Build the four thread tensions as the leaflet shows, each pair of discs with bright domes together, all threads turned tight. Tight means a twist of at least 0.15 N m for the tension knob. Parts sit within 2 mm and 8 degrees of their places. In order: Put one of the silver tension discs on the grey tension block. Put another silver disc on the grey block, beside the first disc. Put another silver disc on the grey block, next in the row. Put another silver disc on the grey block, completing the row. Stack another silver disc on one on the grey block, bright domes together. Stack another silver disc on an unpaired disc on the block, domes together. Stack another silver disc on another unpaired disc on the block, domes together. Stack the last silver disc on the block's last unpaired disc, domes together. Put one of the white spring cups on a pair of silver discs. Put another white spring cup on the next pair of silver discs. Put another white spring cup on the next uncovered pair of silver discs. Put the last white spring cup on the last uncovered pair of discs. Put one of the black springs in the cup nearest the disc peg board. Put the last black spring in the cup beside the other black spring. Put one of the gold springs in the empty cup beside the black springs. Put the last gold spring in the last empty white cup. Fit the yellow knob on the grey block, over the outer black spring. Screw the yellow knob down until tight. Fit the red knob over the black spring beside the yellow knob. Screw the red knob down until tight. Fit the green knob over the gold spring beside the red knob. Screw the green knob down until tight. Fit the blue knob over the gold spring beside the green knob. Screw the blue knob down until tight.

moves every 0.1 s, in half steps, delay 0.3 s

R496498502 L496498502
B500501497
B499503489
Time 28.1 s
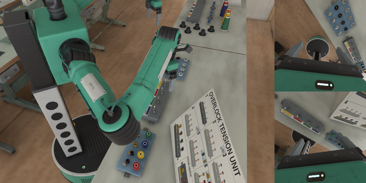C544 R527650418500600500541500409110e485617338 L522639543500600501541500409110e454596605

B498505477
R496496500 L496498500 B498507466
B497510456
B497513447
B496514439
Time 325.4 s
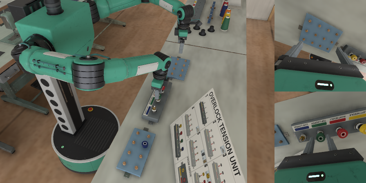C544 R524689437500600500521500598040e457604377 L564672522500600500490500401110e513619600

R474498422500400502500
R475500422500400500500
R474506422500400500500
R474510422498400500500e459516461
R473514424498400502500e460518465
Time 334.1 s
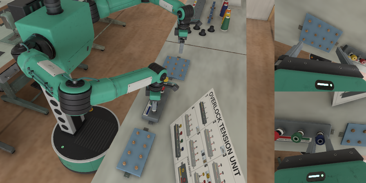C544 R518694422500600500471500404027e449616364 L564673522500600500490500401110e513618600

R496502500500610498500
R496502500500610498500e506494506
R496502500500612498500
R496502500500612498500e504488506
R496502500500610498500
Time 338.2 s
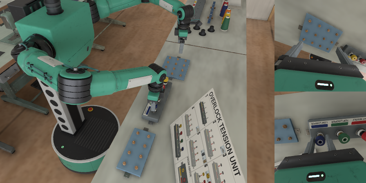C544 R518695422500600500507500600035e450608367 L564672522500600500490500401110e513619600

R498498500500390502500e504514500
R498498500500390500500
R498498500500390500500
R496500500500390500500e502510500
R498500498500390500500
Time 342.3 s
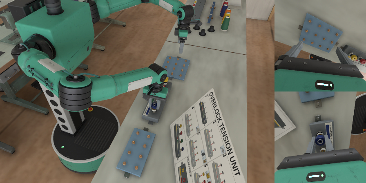C544 R518695422499600500415499552028e449612365 L564673522500600500490500401110e513619600

R496498500500610498500e505488508
R496498500500610500500
R496498500500610500500
R496498500500610500500
R496498500500610500500e505484510
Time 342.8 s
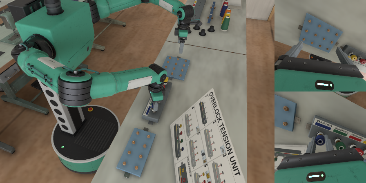C544 R519695422500600500502500600028e450608367 L564672522500600500490500401110e513619600

R496498500500610498500
R496498500500610498500
R496498502500610498500
R496498502500610498500e507482515
R496498502500610498500
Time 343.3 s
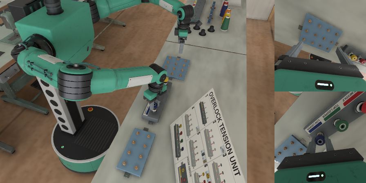C544 R518695421500600500587500550028e450604369 L564673522500600500490500401110e513619600

R498498502500610498500
R498498502502602498510
R498498502500564498508
hold
R498498500500504500500
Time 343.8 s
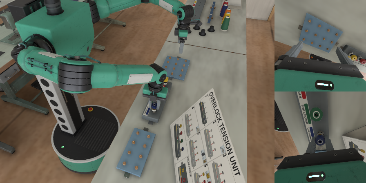C544 R518696421500600500588500453029e451599372 L564672522500600500490500401110e513619600

hold
hold
R498498498500452500500e502508498
R498498500500408500500
R496498500500392500500
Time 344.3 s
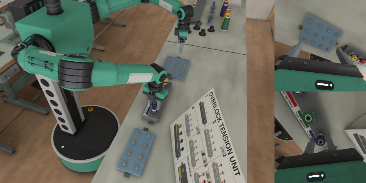C544 R518696422500600500583500444036e451598372 L564672522500600500490500401110e513619600

R496500498500390500500
R498500498500388500500
R498498498500390500500
R496498500500390500500e502518496
R496498500500390500500
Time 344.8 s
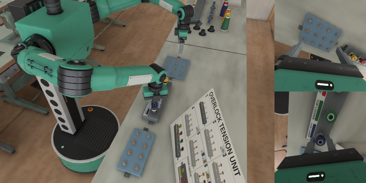C544 R518695422500600500593500536036e450603369 L564673522500600500490500401110e513618600

R498498500500390500500
R498500500500390500500
R498500498500390500500
R498498498500390500500e502514498
R496498500500390500500
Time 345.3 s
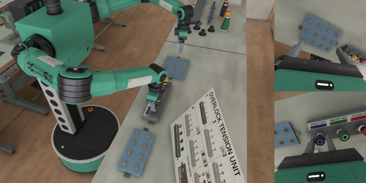C544 R518695422500600500518500598036e450608367 L564672522500600500490500401110e513618600

R496498500500390500500
R496498500500390500500
R498498500500390500500
R498500500500390500500e504508502
R498500498498390500500
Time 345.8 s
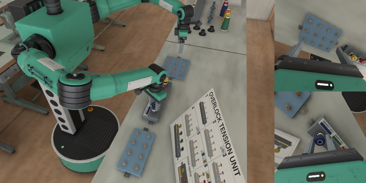C544 R518695422500600500425500566036e449612365 L564672522500600500490500401110e513618600

R498498498498390500500
R496498500500388502500
R498498500500390502500
R498498498500390500500
R498498498500390500500e502508500
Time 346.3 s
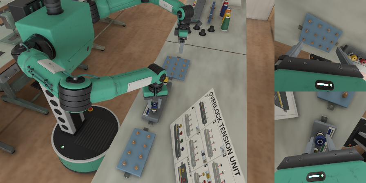C544 R518695422500600500405500469036e449614365 L564672522500600500490500401110e513619600

R496498500500390502500
R496498502500390502500
R498500500500390500500
R498500498500390500500
R498498500500396500500e500504500
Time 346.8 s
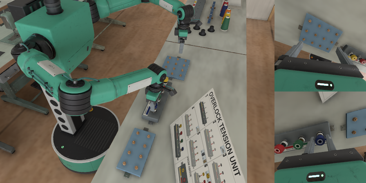C544 R518695422500600500478500402036e449617364 L564672522500600500490500401110e513618600

R498498500500436500500
R498498500500476500500
hold
R496498500500500500495
hold
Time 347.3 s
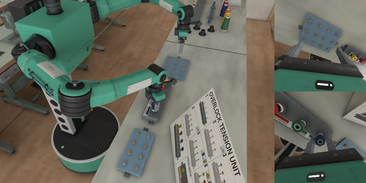C544 R518695422500600500547500412036e448618364 L564672522500600500490500401110e513618600

R498498500500502500495
hold
R498498500500500500495
hold
hold
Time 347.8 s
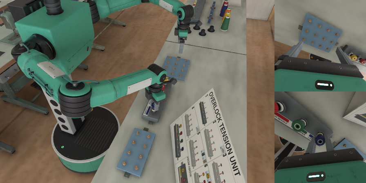C544 R518695422500600500546500411028e448618364 L564672522500600500490500401110e513618600

hold
R498498500500546500500
R498498500500592498500
R498498500500610498500e504494504
R498498500500610498500
R498498500500610498500
R498498498500610498500e506492506
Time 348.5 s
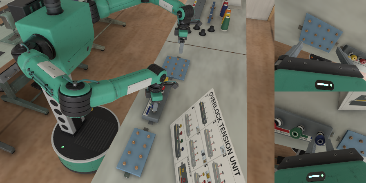C544 R518695422500600500494500400028e449617364 L564672522500600500490500401110e513618600

R498498498500610498500
R498498498500610498500
R498498498500610498500
R498498498500610498500e504488506
R496498498500610498500
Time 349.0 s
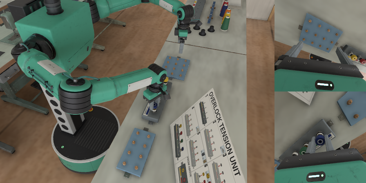C544 R518696422500600500412500453028e449615365 L564673523500600500490500401110e513618600

R496498498500612498500
R496498498500610498500
R496498498500610498500e504486506
R496498498498610498500
R496498498498610500500
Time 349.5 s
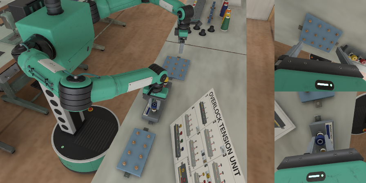C544 R518696422499600500415499552028e449613365 L564673522500600500490500401110e513619600

R496498500500610500500
R494498500500610498500
R494498500500610498500e505486508
R494498500500610500500
R494498500500610500500
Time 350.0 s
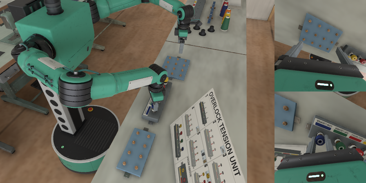C544 R519696422500600500501500600028e449609367 L564673522500600500490500401110e513619600

R496498500500610500500e505486510
R496498502500612500500
R496498502500612498500
R496498502500610498500
R496498502500608498500e507482515
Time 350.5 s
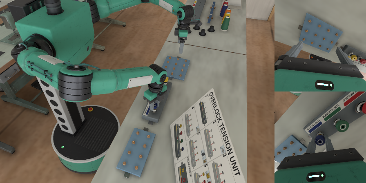C544 R518696421500600500586500550028e450604369 L564673522500600500490500401110e513618600

R496498502502610498500
R498498502502602498510
R498498502500564498507
R498498502500524500500
hold
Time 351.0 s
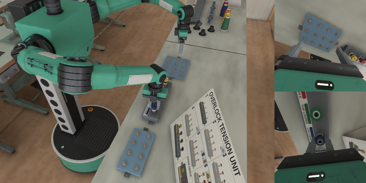C544 R518696421500600500589500454029e451599371 L564672522500600500490500401110e513618600

hold
hold
R496498498500454500500
R496498500500408500500
R498500500500390500500e501520492
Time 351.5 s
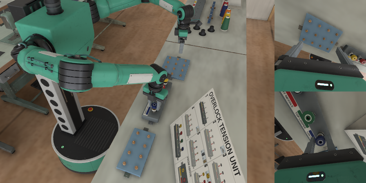C544 R518696422500600500583500444035e451599372 L564672522500600500490500401110e513618600

R498500498500390500500
R498498498500390500500
R496498500500390500500
R496498500500390500500
R498498500500390500500
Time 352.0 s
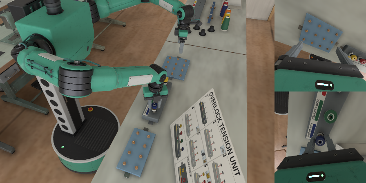C544 R518696422500600500593500536035e450604369 L564673522500600500490500401110e513618600

R498500500500390500500e502516498
R498498498500390500500
R498498498500390500500
R498498498500390500500
R496500500500390500500
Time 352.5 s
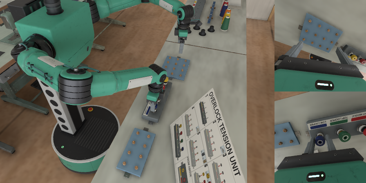C544 R518696422500600500517500598035e450608367 L564673522500600500490500401110e513619600

R496498500500390500500e500510498
R496498500500390500500
R498498500500390500500
R498500500500390502500
R498500498500390502500
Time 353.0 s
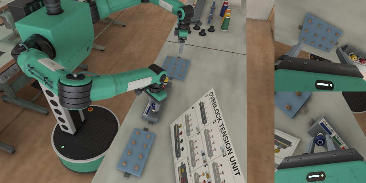C544 R518696422500600500424500565035e449611366 L564672522500600500490500401110e513619600

R498498498500390500500e502508500
R496498500500390500500
R496498500500390500500
R496500500500390500500
R498498498500390500500
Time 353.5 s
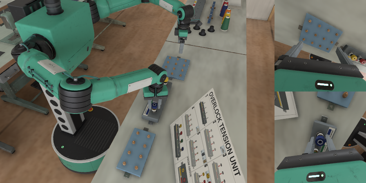C544 R518696422500600500405500469035e449614365 L564672522500600500490500401110e513618600

R498498500500390500500e506506504
R498498500500390502500
R498498500500388502500
R498500500500390500500
R496500500500398500500
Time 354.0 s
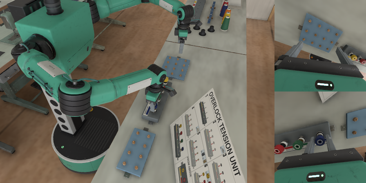C544 R518696422500600500478500402035e449617364 L564673522500600500490500401110e513619600

R496498500500436500500
R498498498500476500500
hold
R498498500500500500495
hold
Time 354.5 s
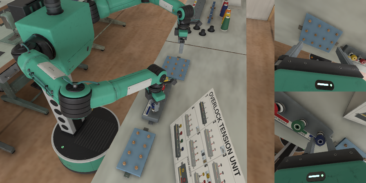C544 R518696422500600500547500412035e448619363 L564672522500600500490500401110e513618600

R498498500500502498495
hold
R498498500500500500500
hold
R498498500500500500495
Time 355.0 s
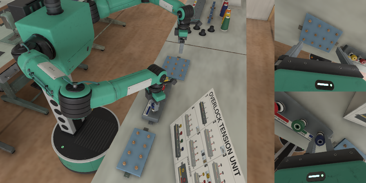C544 R518696422500600500546500411028e448619363 L564672522500600500490500401110e513618600

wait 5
R498498502
hold
hold
R498498502500546500500e506492506
R498498502500592498500
R498498502500608498500
R498498500500610500500
R498498500500610500500e506492506
R498498500500610498500
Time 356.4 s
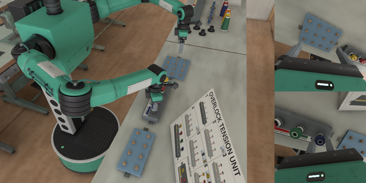C544 R518696422500600500495500400028e448617364 L564672522500600500490500401110e513618600

R498498500500612498500
R498498500500612498500
R498498500500610498500e507490509
R496498500500610498500
R496498500500610498500
